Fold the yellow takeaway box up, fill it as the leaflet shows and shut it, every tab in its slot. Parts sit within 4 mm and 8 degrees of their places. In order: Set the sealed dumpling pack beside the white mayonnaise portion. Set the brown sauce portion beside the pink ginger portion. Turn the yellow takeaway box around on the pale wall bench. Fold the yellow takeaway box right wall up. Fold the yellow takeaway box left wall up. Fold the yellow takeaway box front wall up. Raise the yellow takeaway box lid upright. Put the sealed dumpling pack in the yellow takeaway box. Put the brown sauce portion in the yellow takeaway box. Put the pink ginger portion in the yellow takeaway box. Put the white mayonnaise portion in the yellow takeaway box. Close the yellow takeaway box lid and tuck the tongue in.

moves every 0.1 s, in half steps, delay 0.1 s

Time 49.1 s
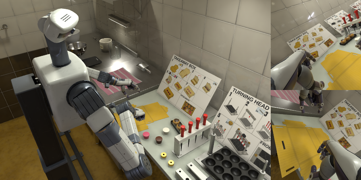C534 R488732503503600505547494588027t516518607i516577608m506544574r490540566l478539559e495702398 L485720557541590488409541497047t514496624i515411624m506456575r490460566l479461560e369665590

R497492487504458500500 L506530449510526530500
R497494487504458500500e545454469 L506530449512526529500e575486520
R497494487504458500500 L506532447514526530500
R499496488504458500500 L506532447515524528500
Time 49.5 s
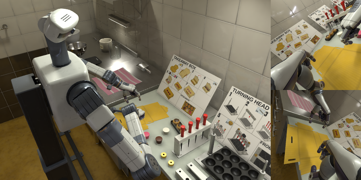C534 R488731501502600509519491598027t516518607i516577608m506544575r490540566l478539559e503693392 L485726547521597490404522516047t515496624i515411624m506456575r490460566l479461560e384662594

R498500490504456502500 L506532447515524528500
R498502490504458502500 L505530451516524526500
R498504490504458502500 L504518466511516519500
R499508493504458500500 L501508485
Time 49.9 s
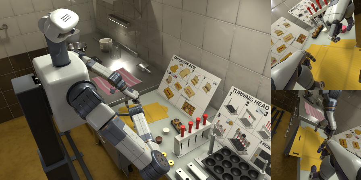C534 R487731499499599511491489599027t516518607i516577608m506544575r490540566l478539559e510685389 L485733538502600499405502532047t515496624i515411624m506456575r490460566l479461560e398664593

R499522493504460502500
R496534494504466502500
R500528496502480501500
R501512498502492501500
